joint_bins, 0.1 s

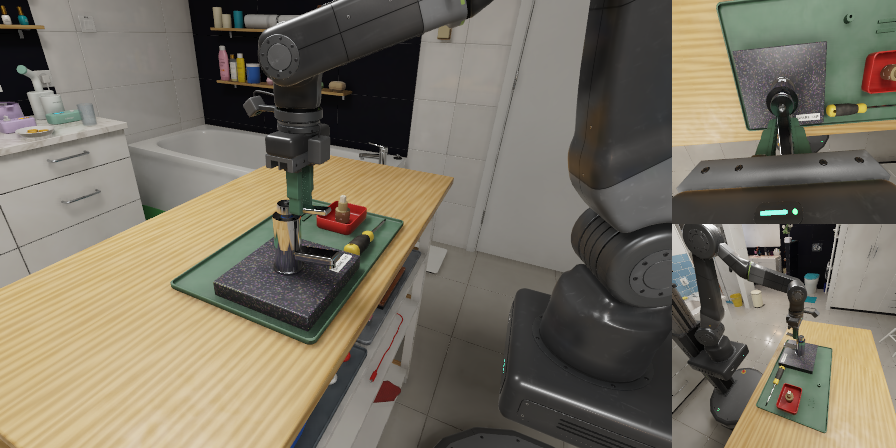R joints -20 28 83 0 69 -160, 530 104 167, 0 0 -100, -1 -100 0, 19. Torso joints 424. Base. Camera 240 570 419, 38 -80 -47, -89 -45 3

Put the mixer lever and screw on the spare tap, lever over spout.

128 128 128 128 128 128 0 128 128 128 128
